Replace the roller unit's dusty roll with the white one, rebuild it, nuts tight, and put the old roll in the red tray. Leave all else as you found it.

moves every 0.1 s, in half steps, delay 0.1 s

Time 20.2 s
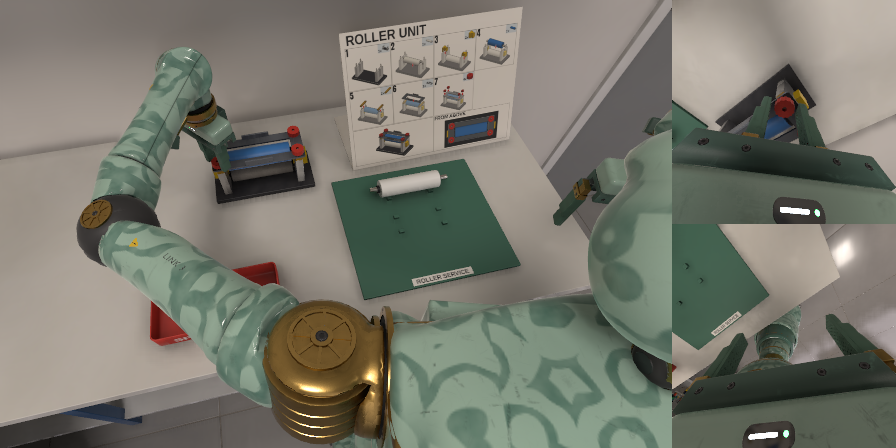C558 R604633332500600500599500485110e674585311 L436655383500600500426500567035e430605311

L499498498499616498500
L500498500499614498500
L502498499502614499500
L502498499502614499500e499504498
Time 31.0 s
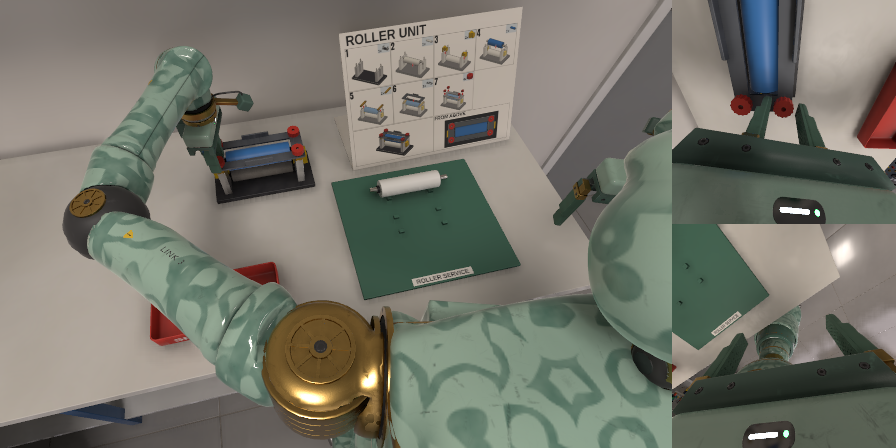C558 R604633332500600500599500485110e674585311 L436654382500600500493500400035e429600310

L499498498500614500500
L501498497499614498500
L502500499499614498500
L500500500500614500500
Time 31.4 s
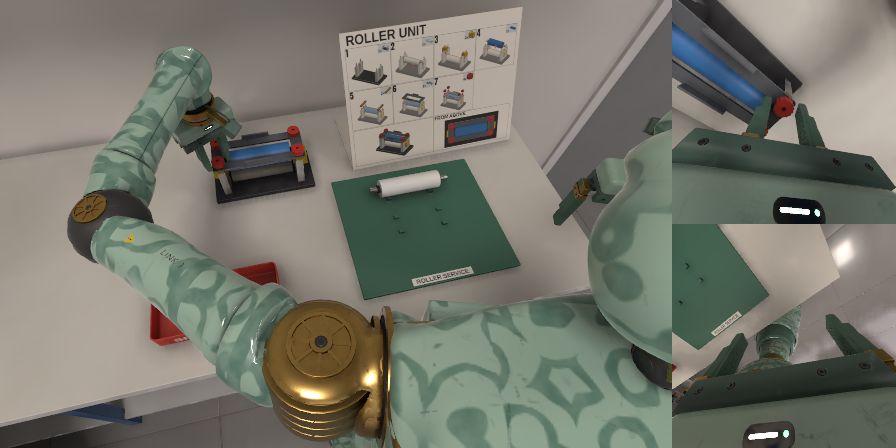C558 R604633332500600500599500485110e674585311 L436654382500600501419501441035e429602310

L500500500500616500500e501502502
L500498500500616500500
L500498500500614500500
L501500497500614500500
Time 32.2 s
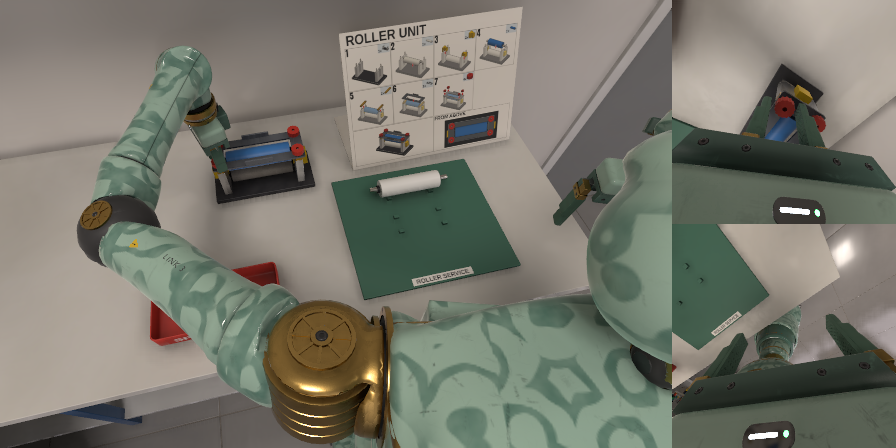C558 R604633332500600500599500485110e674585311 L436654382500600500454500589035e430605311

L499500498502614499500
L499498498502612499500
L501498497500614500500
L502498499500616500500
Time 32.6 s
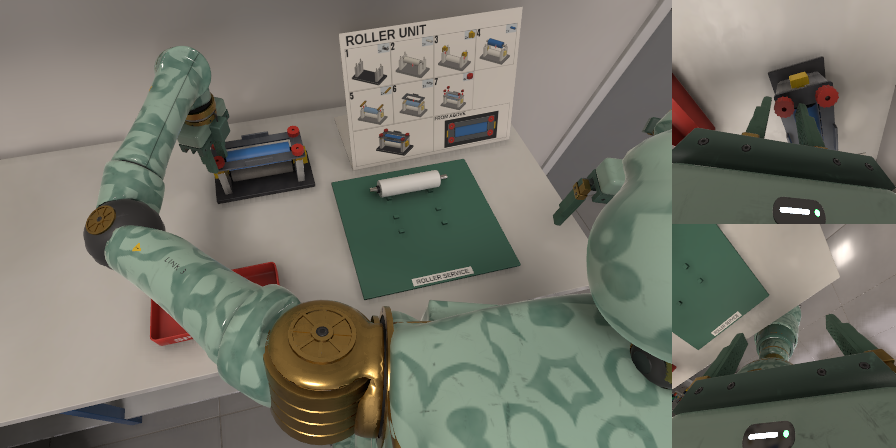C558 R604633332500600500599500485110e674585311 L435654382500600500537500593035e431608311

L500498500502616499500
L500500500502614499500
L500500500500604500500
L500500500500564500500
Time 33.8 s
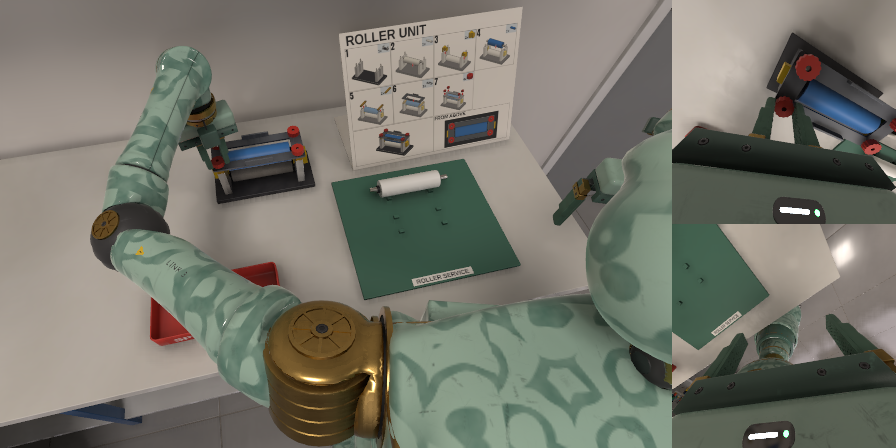C558 R604633332500600500599500485110e674585311 L435654382500600500582500557025e431610311

L500498500500382500500
L500498500500380500500e496480500
L500498500501382502500
L500498500499382503500
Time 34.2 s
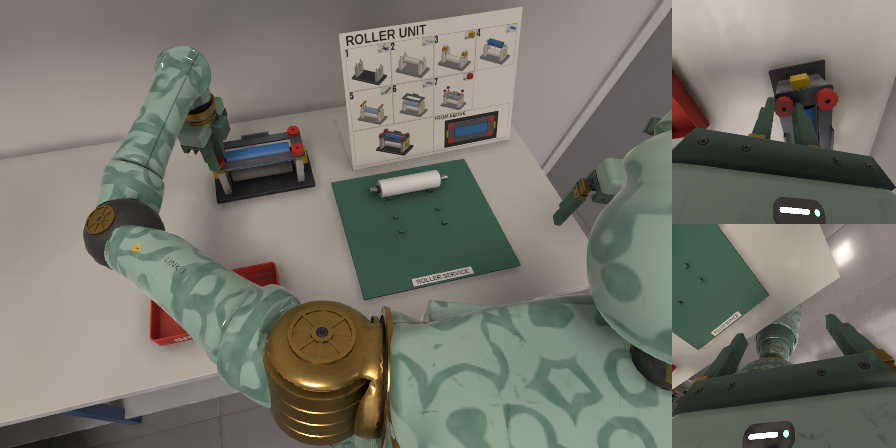C558 R604633331500600500599500485110e674585311 L436654382501600500507500600025e431607311

L499498498498384501500
L501498497500384500500
L501498497500382500500
L501498497500384500500
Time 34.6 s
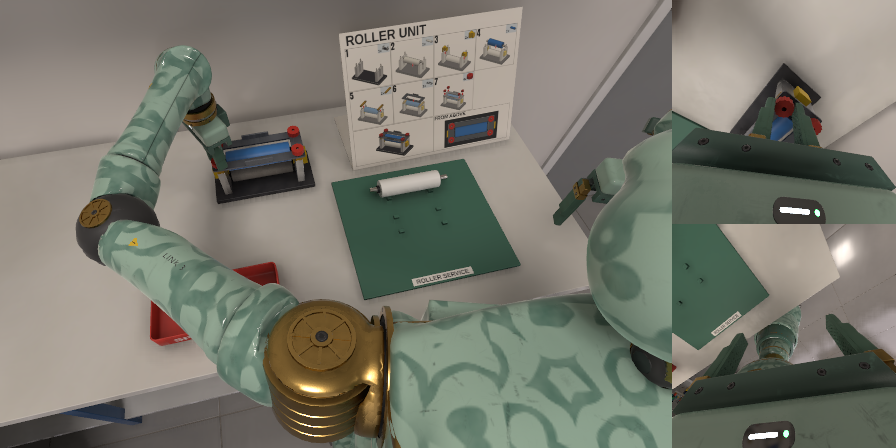C558 R604633332500600500599500485110e674585311 L436654383500600500427500568025e430604310

L501498497500382500500
L501498497500382500500
L501498497498382501500
L501498497498384501500
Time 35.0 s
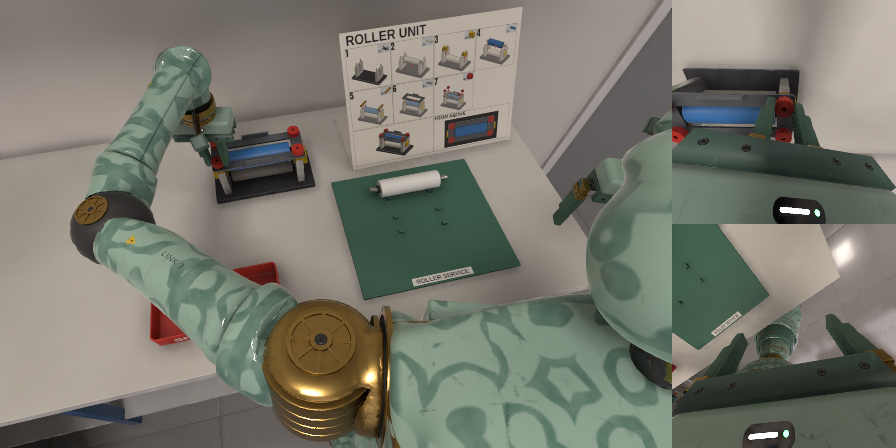C558 R604633332500600500599500485110e674585311 L435654383500600501401501487025e430602310

L501498497501382502500
L501498497501382502500
L501496497500380500500
L502498499500384500500
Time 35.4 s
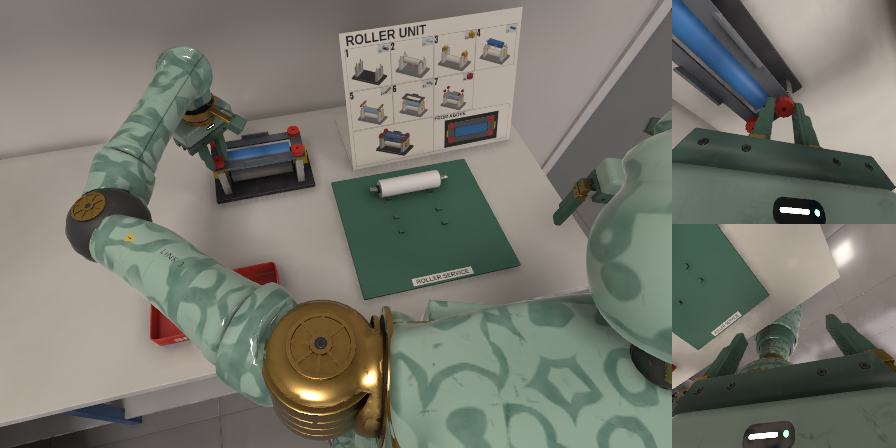C558 R604633332500600500599500485110e674585311 L435654382499600501448500415025e429601310

L502498499500384500500
L499496498500384500500
L499494498500392500500
L499496498500430500500e499486498
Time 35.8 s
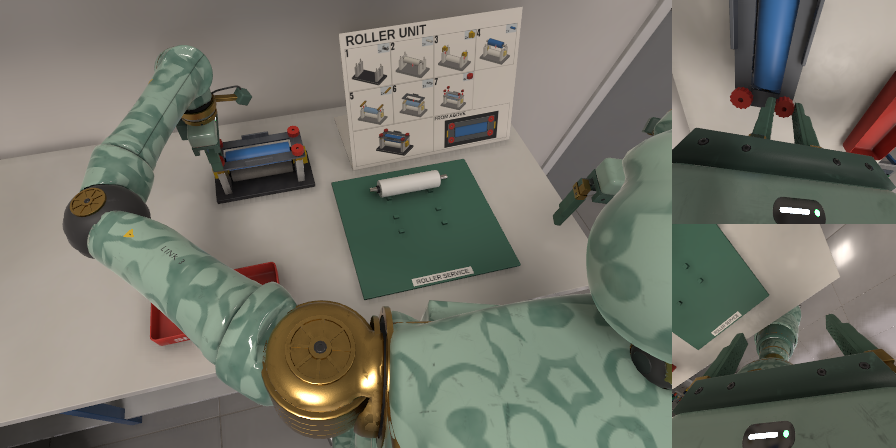C558 R604633332500600500599500485110e674585311 L435654382500600500532500405025e429599310

L500498500500474500500
hold
hold
hold
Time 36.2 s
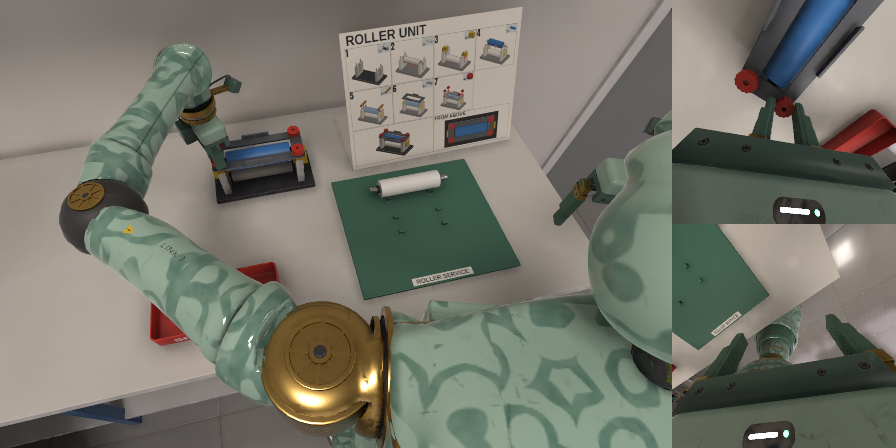C558 R604633332500600500599500485110e674585311 L435653383500600500560500420025e430597311

L499482498
L499466496e497474499
L491462488500502500500e493472488
L484466480500512500500
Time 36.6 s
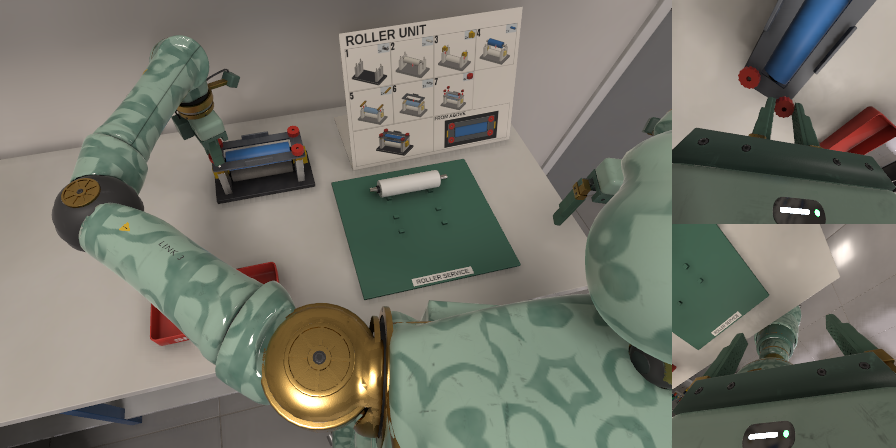C558 R604633332500600500599500485110e674585311 L435649382500600500559500420025e429595310

L483482479500544500500
L485502482500576500500
L486512486499594498500
L485514484499598498500
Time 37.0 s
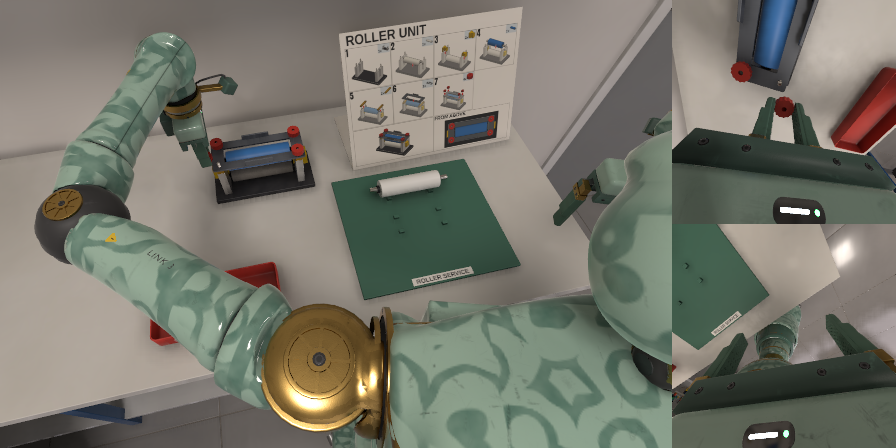C558 R604633332500600500599500485110e674585311 L432647378500600500523501403025e427594306

L484518480500598500500
L481522477500596500500
L480526476500598500500
L480528476500600500500
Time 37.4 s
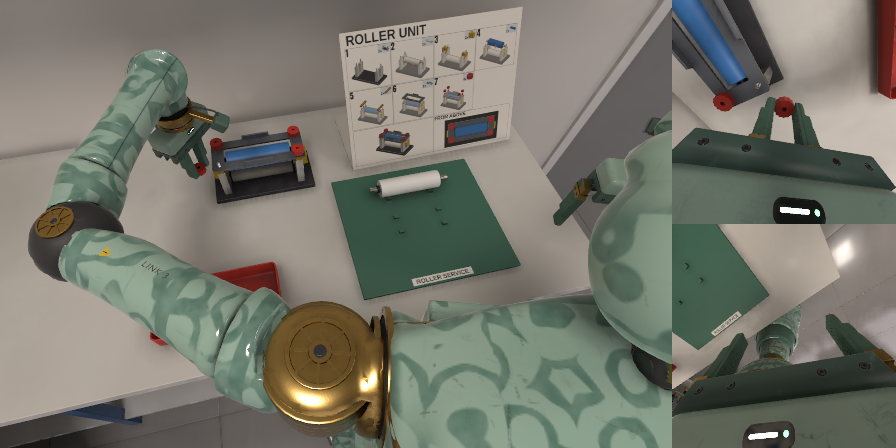C558 R604633332500600500599500485110e674585311 L428651374500600500451500413025e425597302

L477528474500598500500
L477528473499598498500
L477528474499598498500
L477530474500598500500
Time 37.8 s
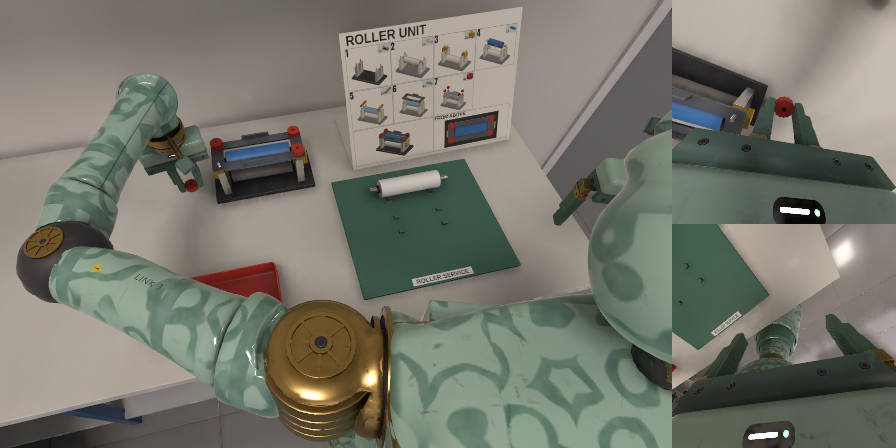C558 R604633332500600500599500485110e674585311 L423658368500600500405500469025e422599297

L477530474502600499500
L477528473502600499500
L480526476500598500500
L483524479500598500500
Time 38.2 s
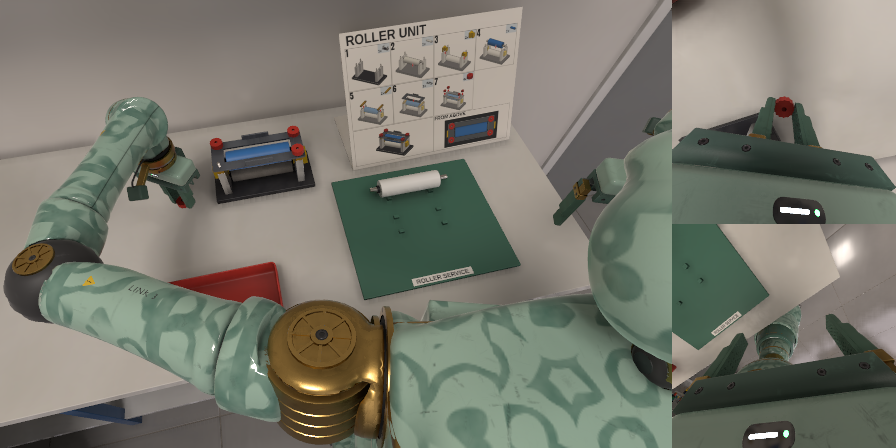C558 R604633332500600500599500485110e674585311 L418664363500600500409500542025e421600292

L485520482500596500500
L488518485500590500500
L488518485500574500500
L488522485502558499500
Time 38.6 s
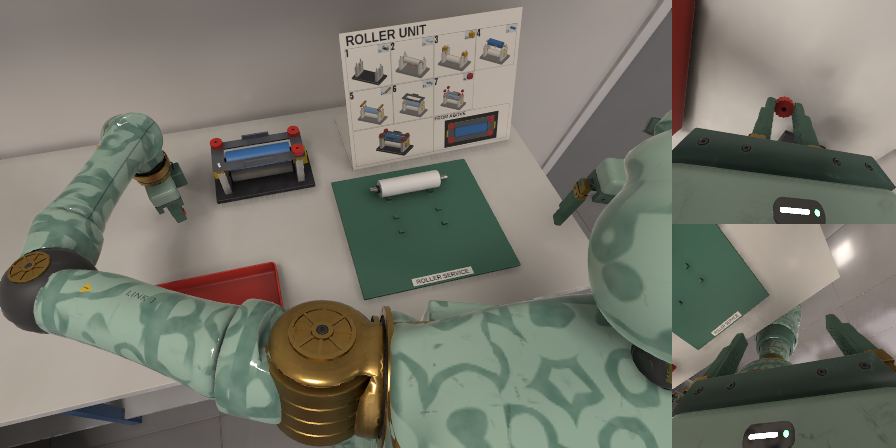C558 R604633332500600500599500485110e674585311 L415669360500600500457500590025e420601289

L488532485502534499500
L488540485
L491538488
L496528495
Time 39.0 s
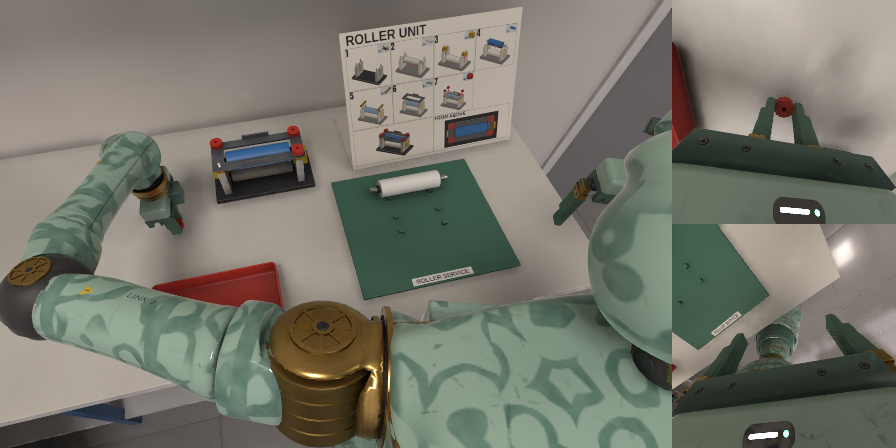C558 R604633332500600500599500485110e674585311 L412677357500600500476500597025e420602288

L499514498
hold
L502500499
hold
hold
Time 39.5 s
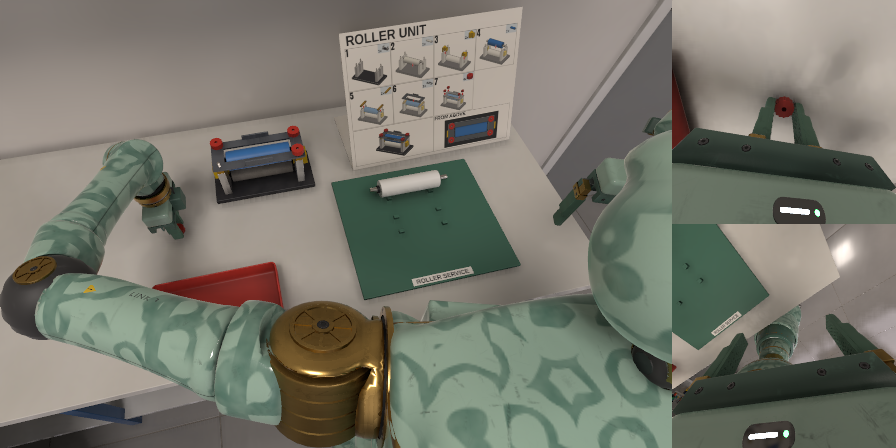C558 R604633332500600500599500485110e674585311 L412680356500600500476500597025e420602288

L500498500500502500500
L500498500500502500510
hold
hold
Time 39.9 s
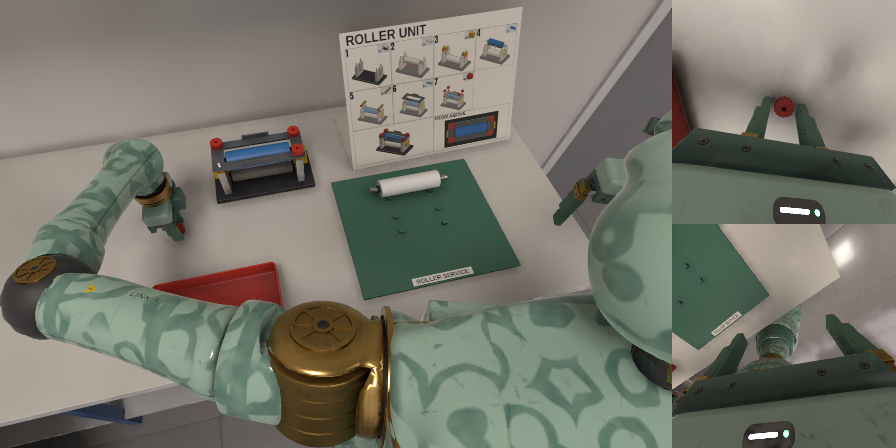C558 R604633332500600500599500485110e674585311 L412679356500600500477500597035e420602288

hold
L500490500
L500476500
L510460503500502500500
L523450510500508500500
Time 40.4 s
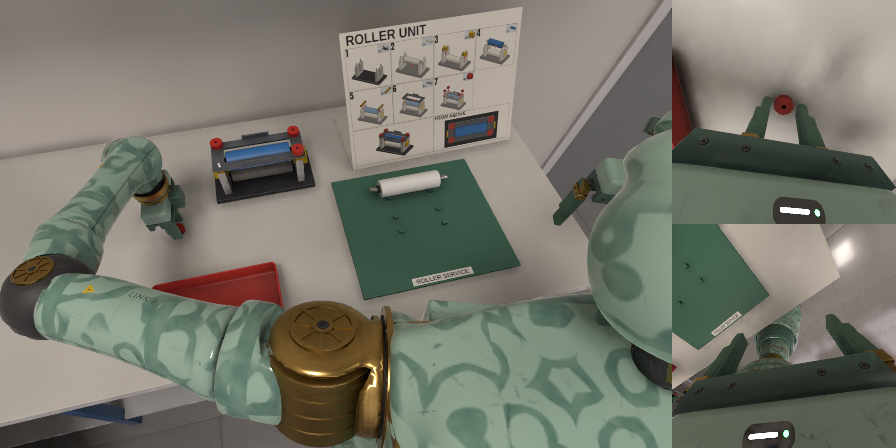C558 R604633332500600500599500485110e674585311 L412677357500600500477500597035e420602287

L540444521500528500500
L558444529500562500500
L574444536499584498500
L587440544497590499500
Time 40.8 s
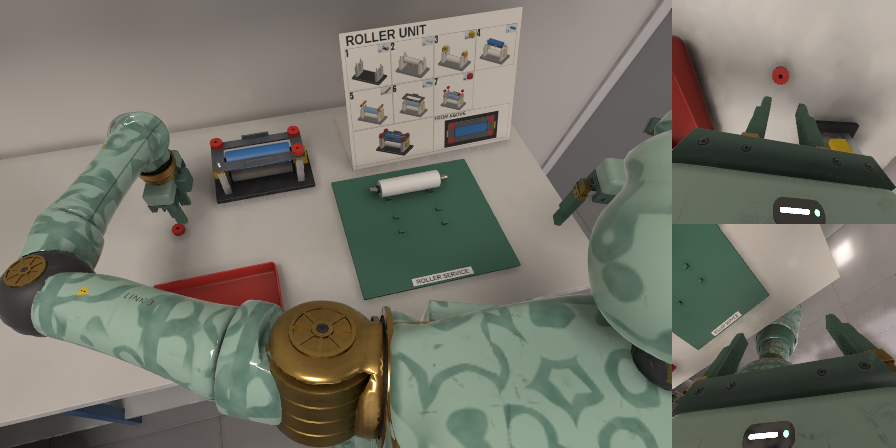C558 R604633332500600500599500485110e674585311 L420666361500600501501499600035e420601289

L595436552500594500500
L594440556500596500500
L592446561499596498500
L588452567499596498500e547498585
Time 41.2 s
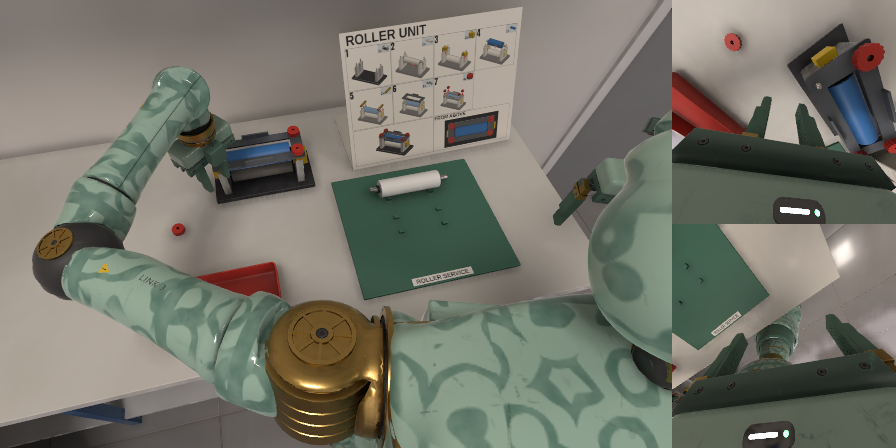C558 R604633332500600500599500485110e674585311 L440652371500600500566500575035e425603301

L585458577500600500500e560498589
L578464581502598499500
L572472582502596499500
L563480574502592499500
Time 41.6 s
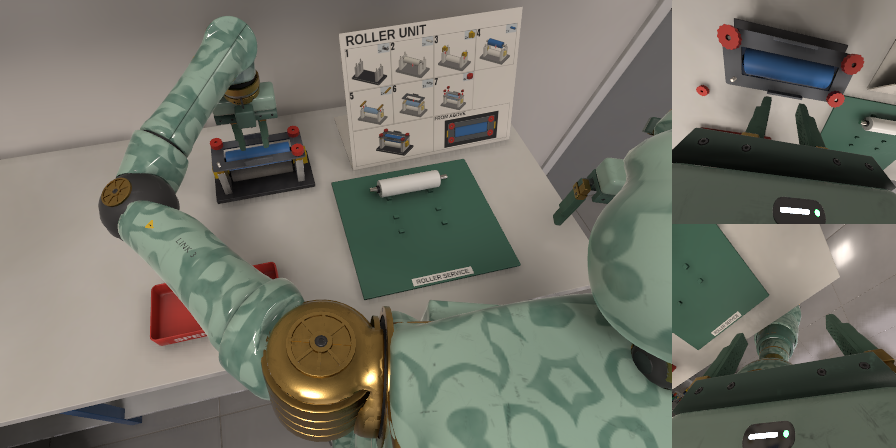C558 R604633332500600501599500485110e674584311 L458643388500600499599500510035e438603320

L551488562502582499500
L538496550502570499500
L527510537503546501500
L521526528503520501500
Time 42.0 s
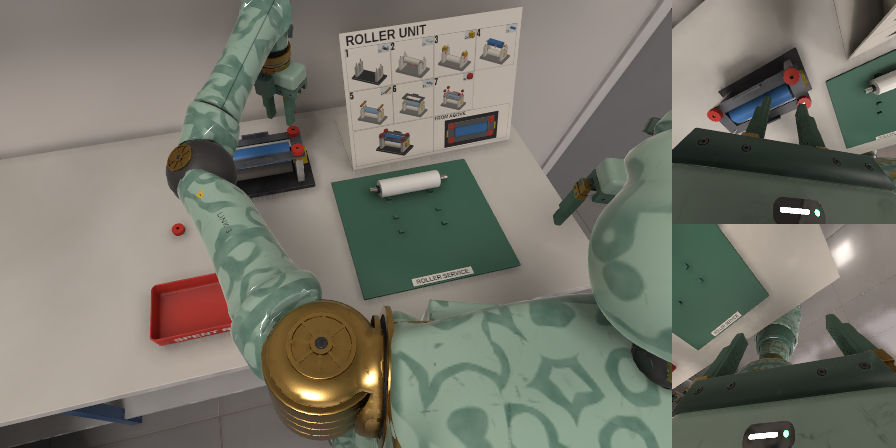C558 R604633332500600500599500485110e674585311 L470640402500600499586499450035e454603334

L514534520
L505532509
L500522500
L497510499
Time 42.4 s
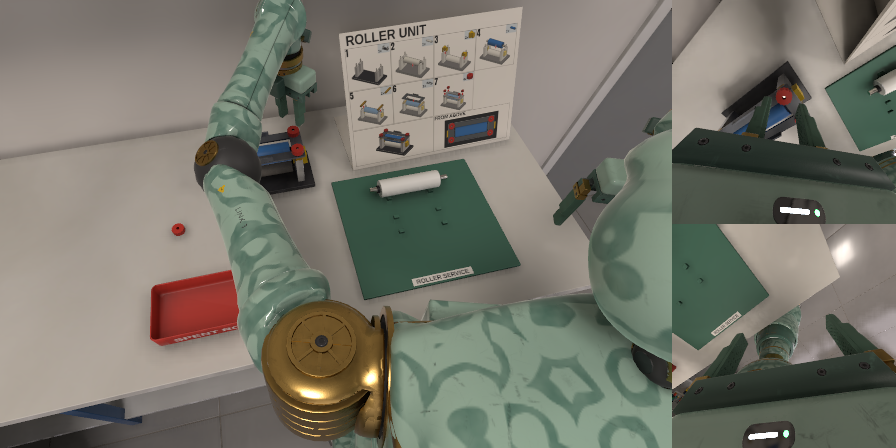C558 R604633332500600500599500485110e674585311 L474646406500600500581500442035e460606337

hold
hold
hold
hold
L499510498500500500503
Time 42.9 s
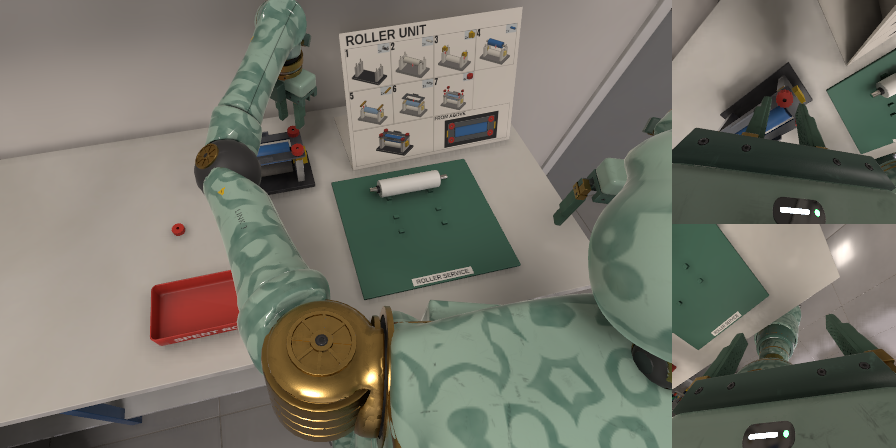C558 R604633332500600500599500485110e674585311 L473648406500600500582500442035e460607337

L501522497
L501528497
L499526498
L499520498
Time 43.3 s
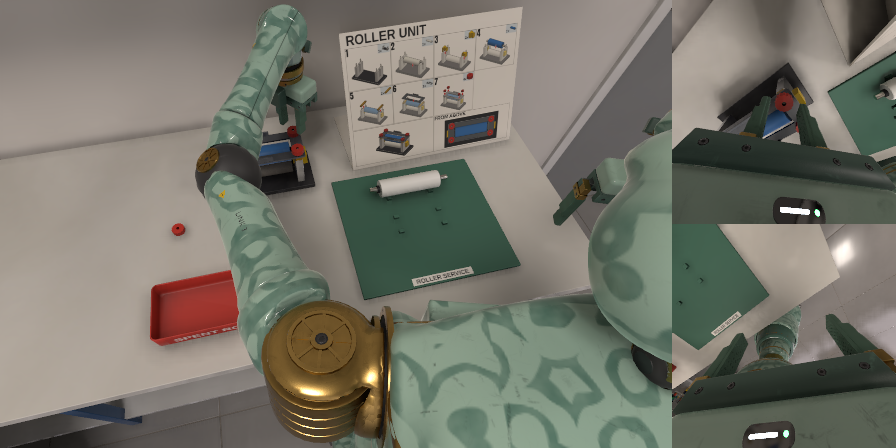C558 R604633332500600500599500485110e674585311 L473652406500600500582500442038e460609336

L499516498
hold
hold
hold
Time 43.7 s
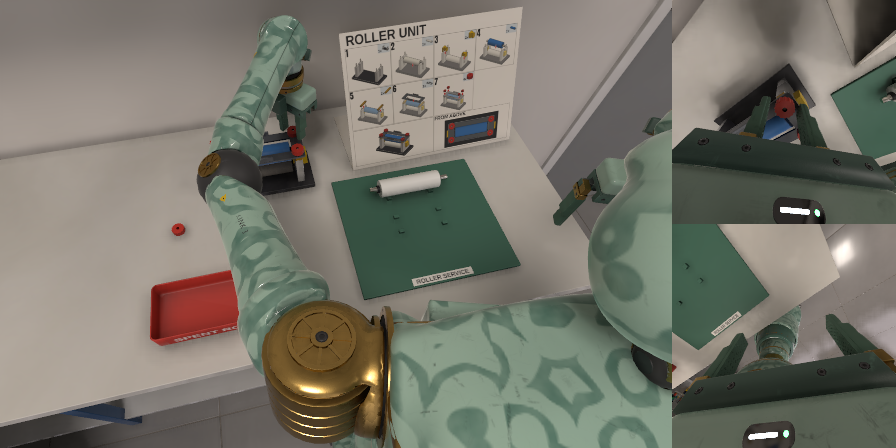C558 R604633332500600500599500485110e674585311 L473655406500600500582500442038e460611336

L500500500500452500462
L500500500500406500500
L499498498500390500500
L499498498501390502500
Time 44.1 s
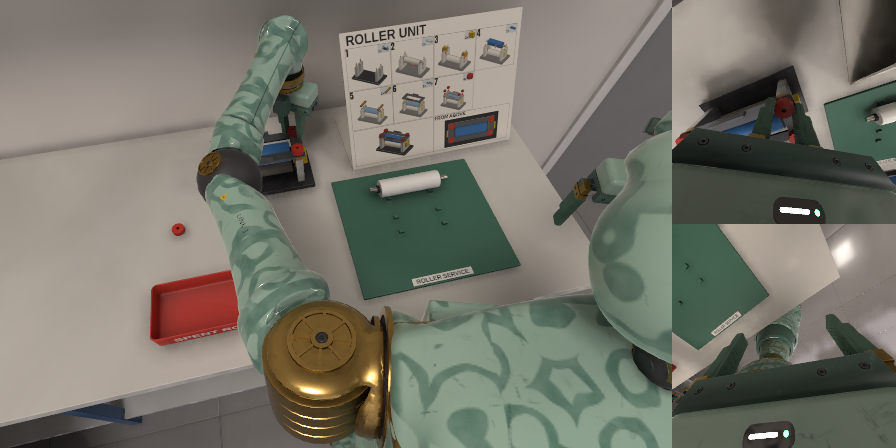C558 R604633332500600500599500485110e674585311 L473655406500600500596500473026e460611336

L499498498501390502500
L499498498500390500500
L499498498500388500500
L497498499499388503500
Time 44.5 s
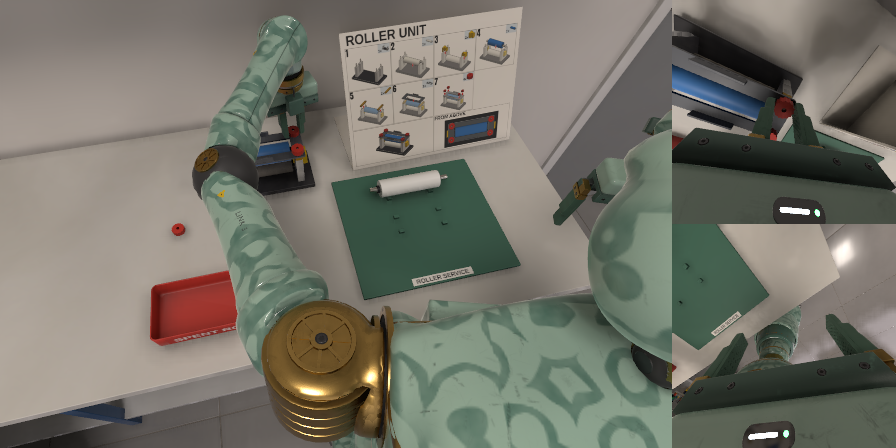C558 R604633332500600500599500485110e674585311 L473655406500600500585500553026e458609336

L497498499499388503500e498484501
L497498499501388502500
L497498499501388502500
L497498499500388500500
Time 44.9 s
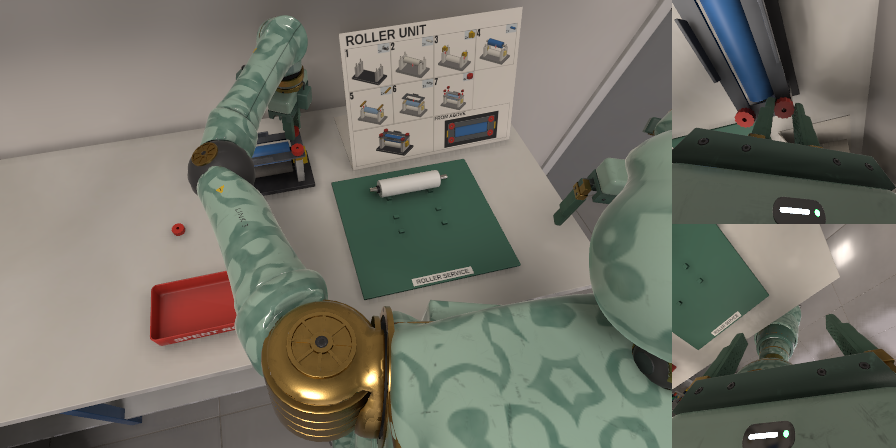C558 R604633332500600500599500485110e674585311 L474655406500600500517500599026e458606336

L497498499500390500500
L497498499500390500500
L497498499498390501500
L497498499499388503500e500484500
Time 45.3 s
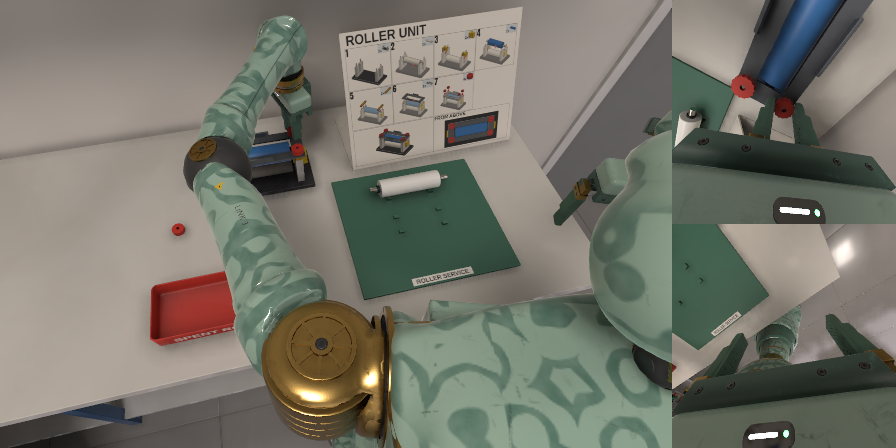C558 R604633332500600500599500485110e674585311 L474655406501600500438500579026e457604335

L497498499501388502500
L497498499501390502500
L497498499501390502500
L497498499501390502500
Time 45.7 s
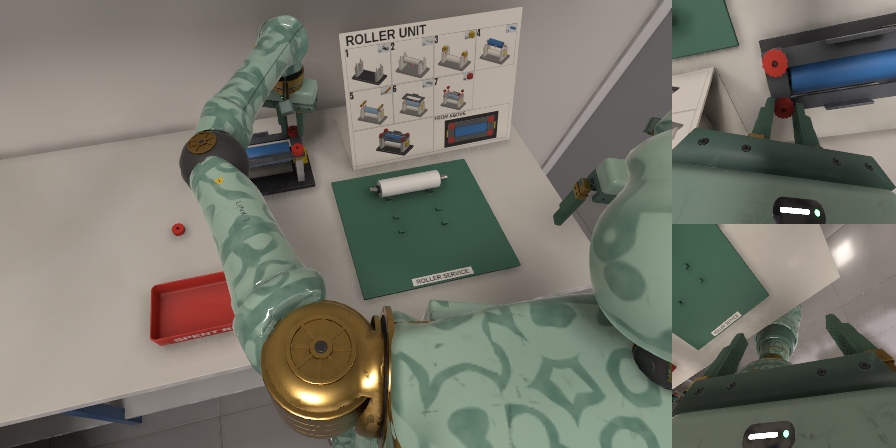C558 R604633332500600500599500485110e674584311 L474655406500600500400500506026e457602336

L497498499501388502500
L497498499501388502500e498480501
L496498500501388502500
L496498500501390502500
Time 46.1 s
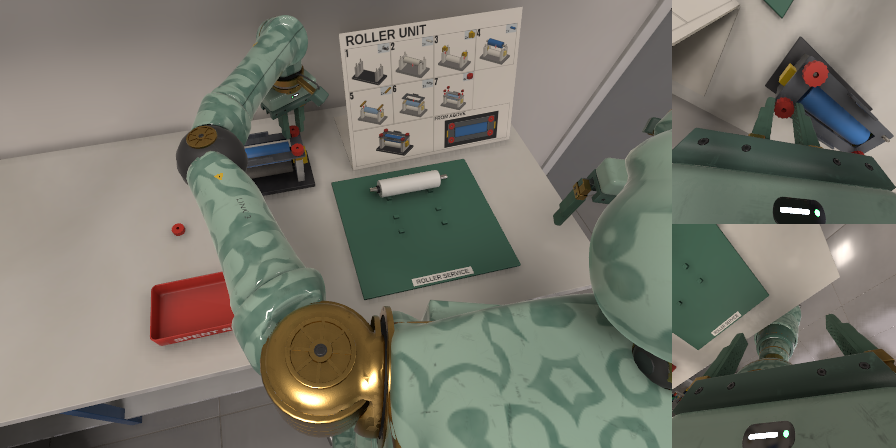C558 R604633332500600500599500485110e674585311 L474655406500600500429501430026e456599336

L496498500499390503500
L496498500499390503500
L496498500501388502500
L496496500501398502500
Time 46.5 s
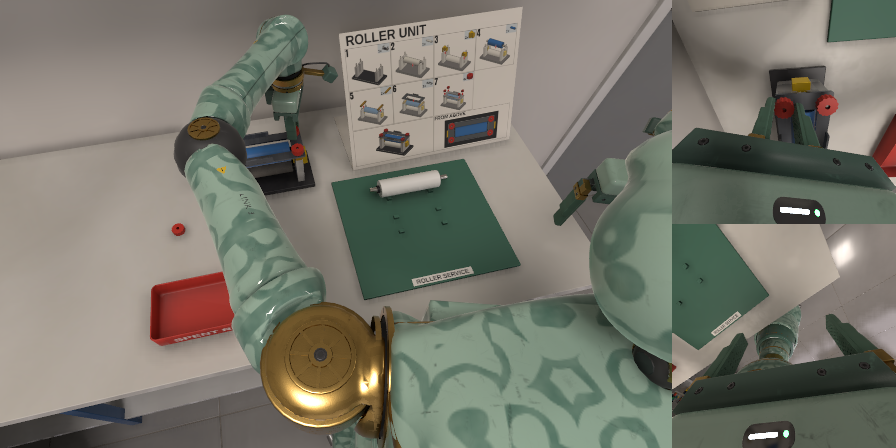C558 R604633332500600500599500485110e674585311 L474655406500600500504500400026e457596336

L496498500501436502500
L496498500501476502500
hold
hold
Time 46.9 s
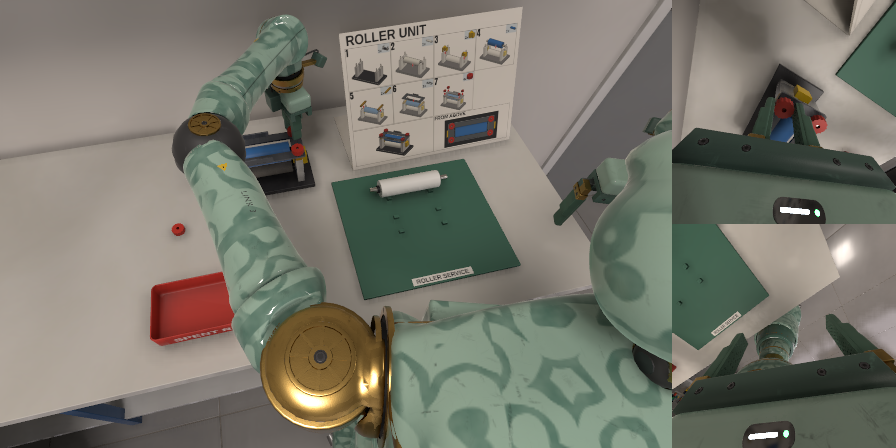C558 R604633332500600500599500485110e674585311 L474655406500600500551500414026e457595336

L499500498500500500500
hold
hold
hold
L499498498500500500500
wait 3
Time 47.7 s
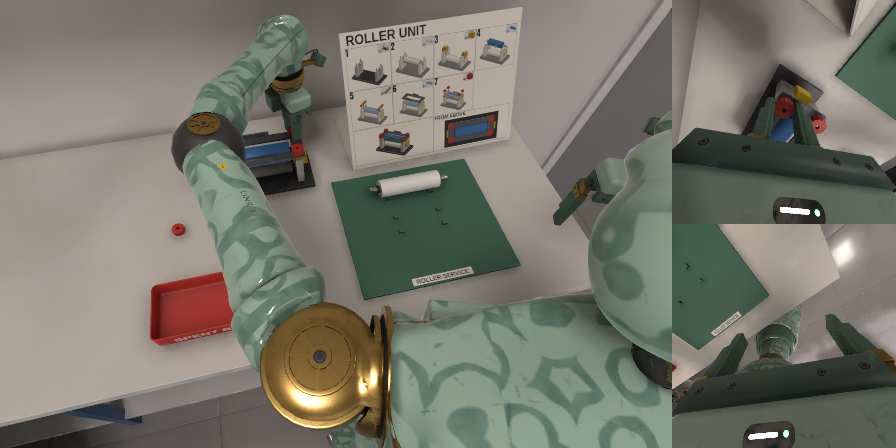C558 R604633332500600500599500485110e674585311 L474655406500600500553500415026e456595336

L499498498500510500510
L499498498501550502509
L499498498500592500500
L500498500500610500500
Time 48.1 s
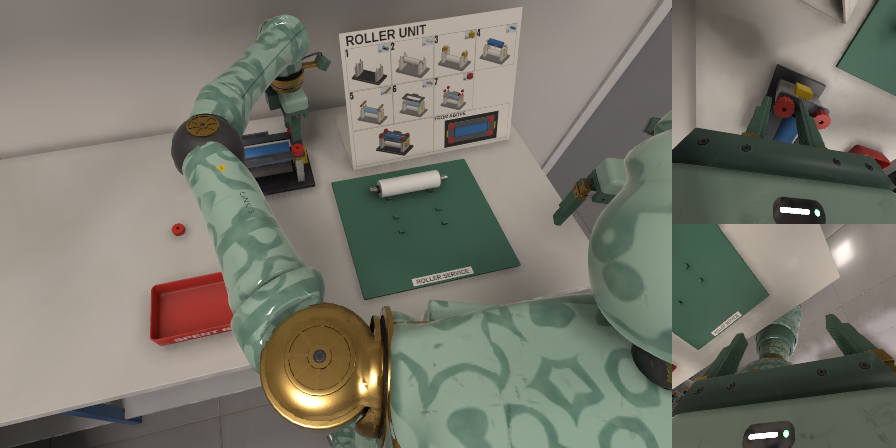C558 R604633332500600500599500485110e674585311 L474655406500600500529500404035e456595336

L500498500500612500500
L502500499500612500500
L502500499500614500500
L499500498498612501500
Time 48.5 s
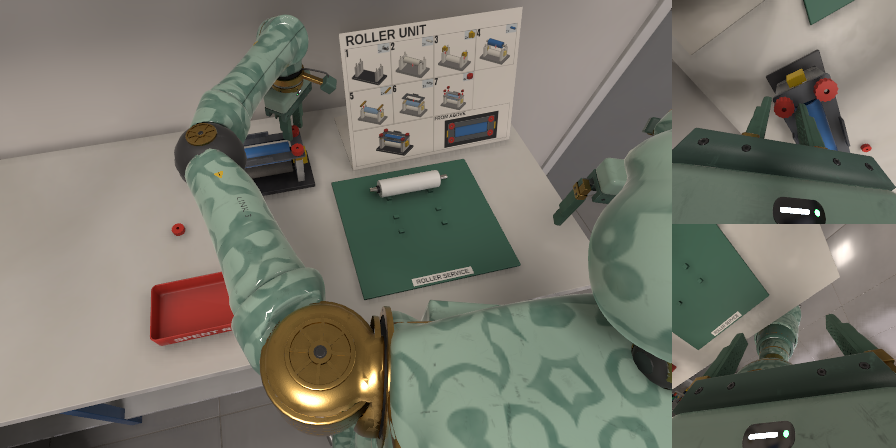C558 R604633332500600500599500485110e674585311 L474655406500600501448500415035e456598336

L500498500498612501500
L502498499499614498500
L501500497499612498500e500506500
L499500498500612500500
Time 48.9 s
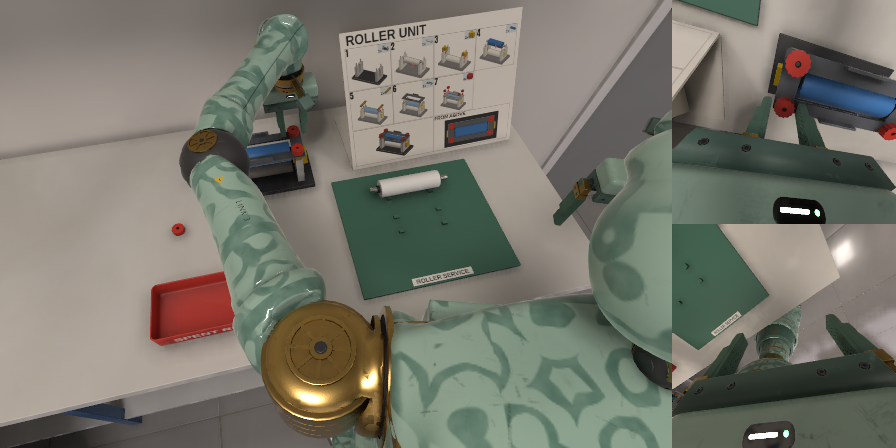C558 R604633332500600500599500485110e674585311 L474655406500600500401500484035e457601336

L500498500500612500500
L502500499500614500500
L502500499500614500500
L501500497500612500500
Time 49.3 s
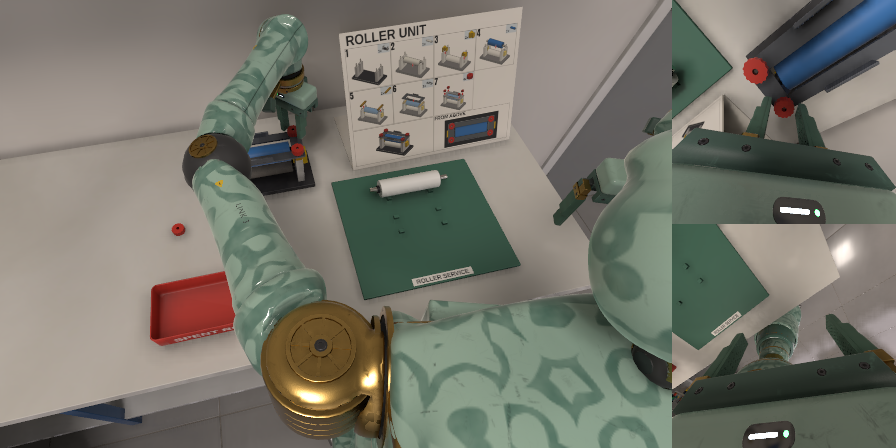C558 R604633332500600500599500485110e674585311 L474655406500600500423500563035e457603336

L500498500500614500500
L500498500500614500500
L499498498500612500500
L499500498500614500500
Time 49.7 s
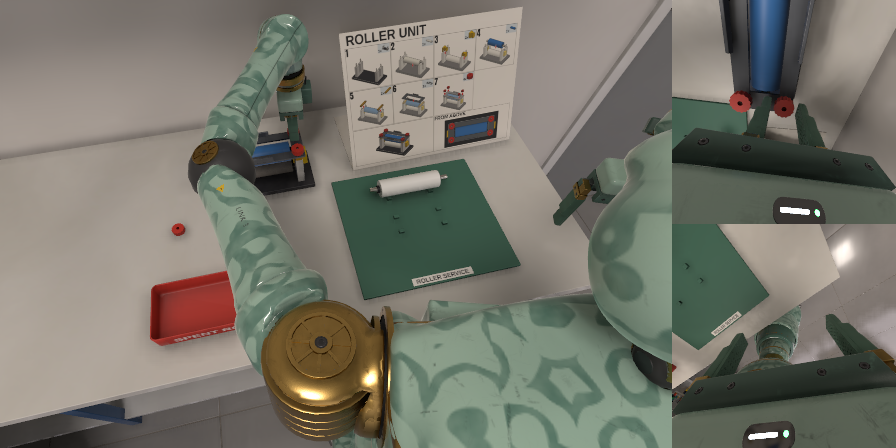C558 R604633332500600500599500485110e674585311 L474655406500600500497500600035e458606336

L499500498500614500500
L500498500500612500500e503504501
L502498499499612498500
L502498499499612498500
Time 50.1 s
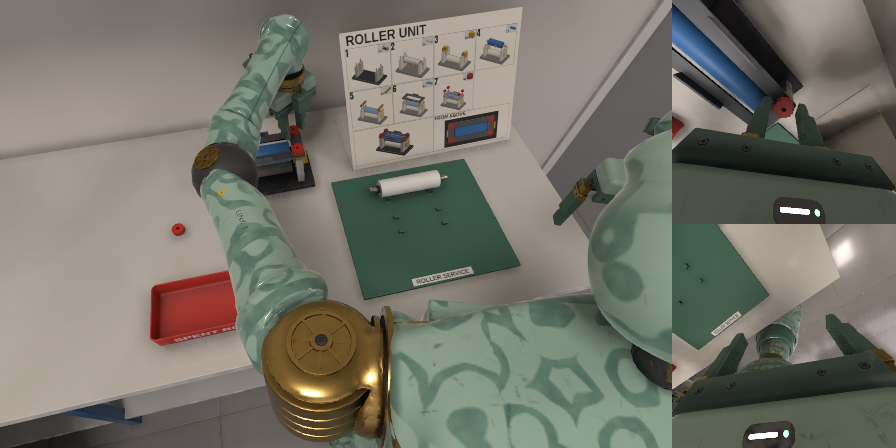C558 R604633332500600500599500485110e674585311 L474655406500600500573500568035e459608336

L500500500500606500500
L499500498500568500500
L499500498
hold
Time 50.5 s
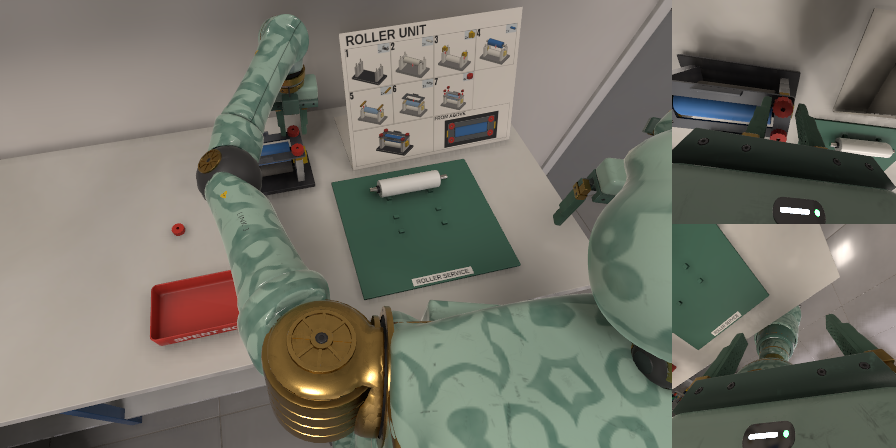C558 R604633332500600500599500485110e674585311 L474655406500600499599500513035e460610336

hold
hold
hold
L499498498
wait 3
L499498498500454500465
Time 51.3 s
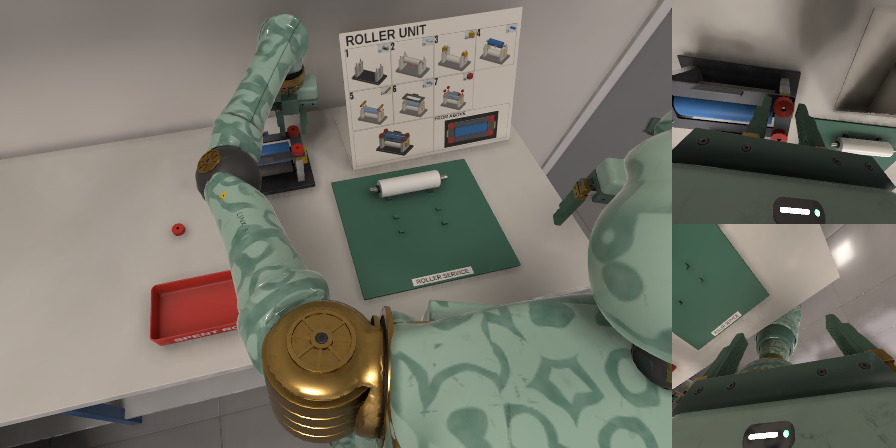C558 R604633332500600500599500485110e674585311 L474655406500600499599500514035e459610336

L499498498501408502500
L500498500501392502500
L500498500500392500500
L499498498500390500500
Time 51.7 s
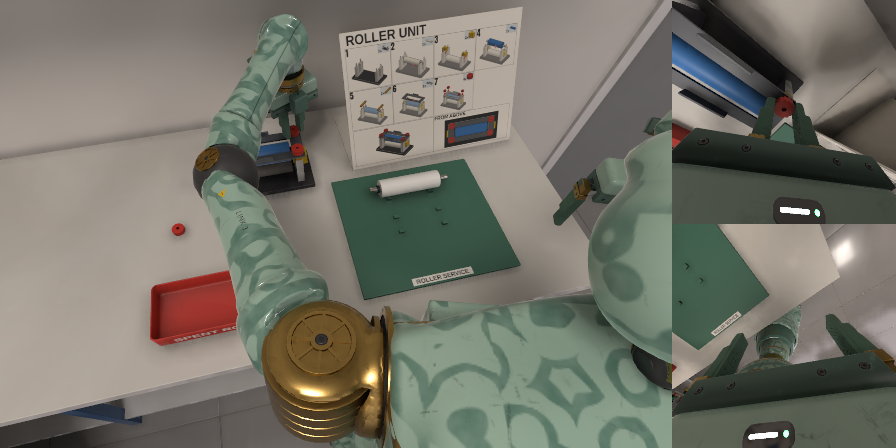C558 R604633332500600500599500485110e674585311 L474655406500600499571500571025e459609336

L499498498501390502500
L499498498501390502500e493484498
L499498498501390502500
L499498498500390500500
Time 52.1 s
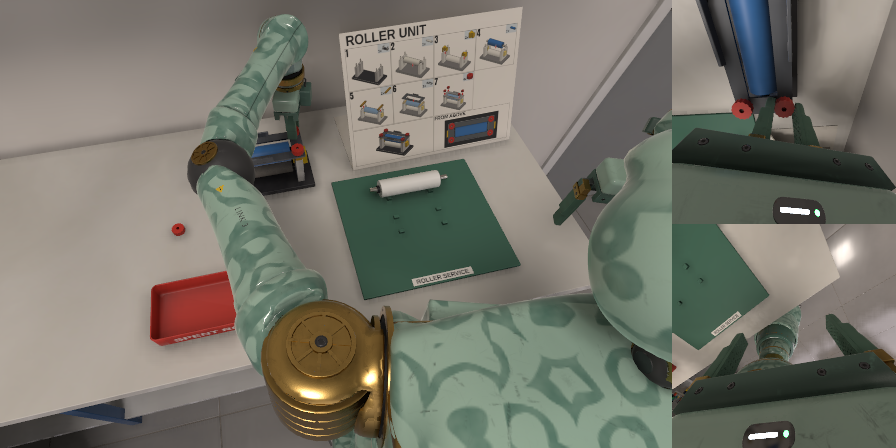C558 R604633332500600500599500485110e674585311 L474655406500600500496500600025e458606336

L499498498500388500500
L499498498501390502500
L499498496501390502500
L499498496500390500500
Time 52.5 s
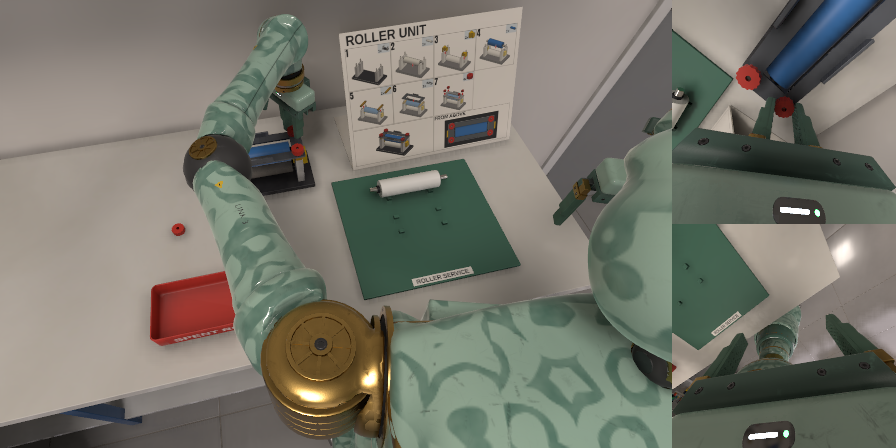C558 R604633332500600500599500485110e674585311 L474655406500600500423500564025e457604336

L499498496500390500500
L499498496500390500500
L499498496500390500500
L499498496500390500500e499482503
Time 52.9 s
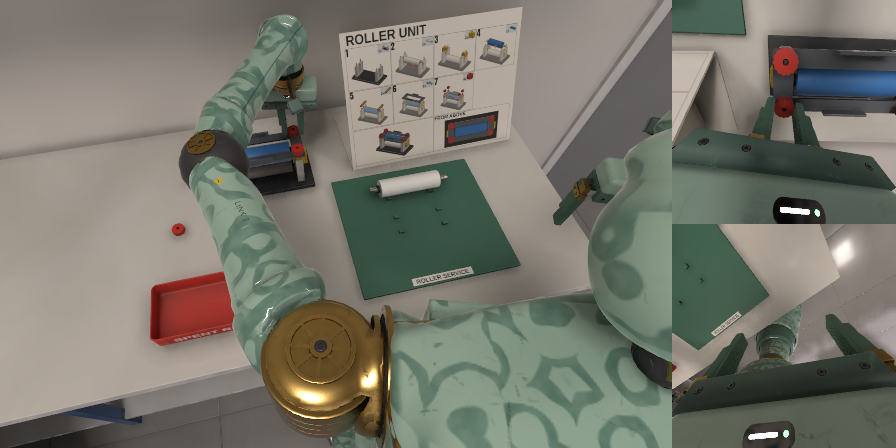C558 R604633332500600500599500485110e674585311 L474655406500600501401500486025e456602335

L499498496500390500500
L499498496500390500500
L499498496500390500500
L499498496500390500500
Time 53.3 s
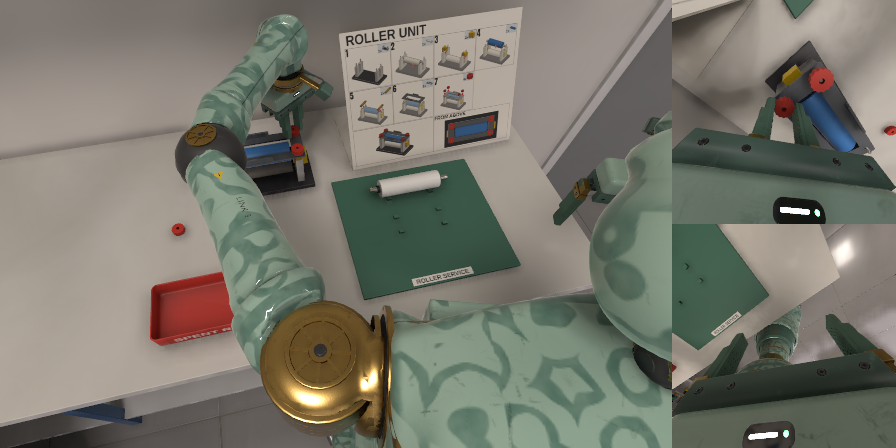C558 R604633332500600500599500485110e674584311 L474655406500600500444500417025e456599335

L499498498500390500500
L499498498500390500500
L499498498501396502500
L499498498498436501500
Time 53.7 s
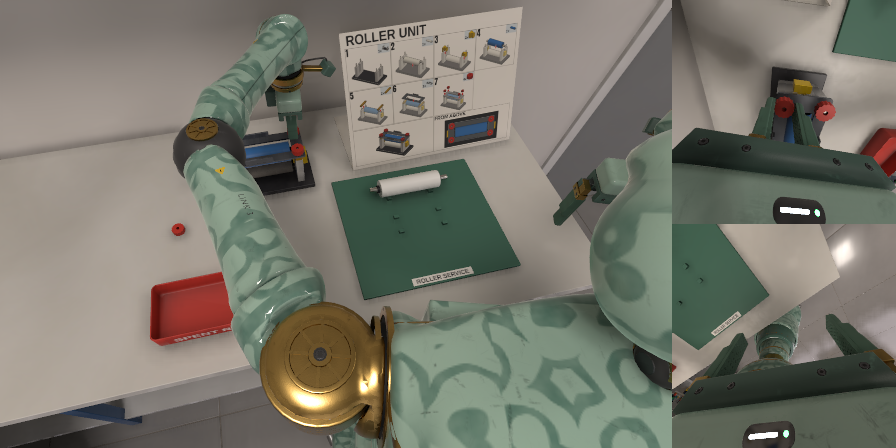C558 R604633332500600500599500485110e674584311 L474655406500600500522500403025e456597336

L499498498500478500500
hold
L499498498500500500500
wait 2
L499498498500548500510
